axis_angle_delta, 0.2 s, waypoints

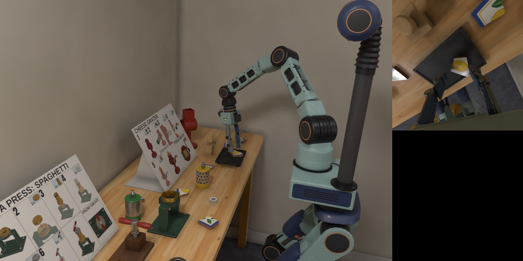R 406 -322 66, -21 9 -97, -38 -92 0, 60. Base. Camera 70 1398 782, 28 -90 -34, -95 -31 3

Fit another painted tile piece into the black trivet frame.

position: 1.0 3.4 3.4; rotation: -0.18 -0.48 0.86 9.2; gripper: 6.9
